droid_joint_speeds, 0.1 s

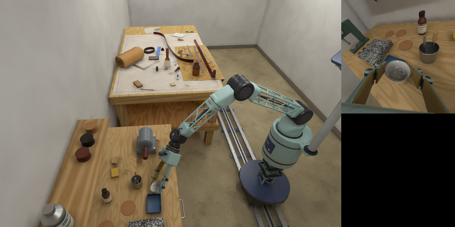R joints -11 56 80 -98 -29 -76, 1094 370 982, 46 58 -67, 40 -81 -42, 86. Torso joints 154. Base. Camera 1064 1046 2184, -7 -74 -66, -100 9 0

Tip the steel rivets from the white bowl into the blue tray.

[-0.06, 0.00, -0.07, -0.23, 0.02, 0.63, 0.60, 0.000, 0.000, 0.000, 0.00]
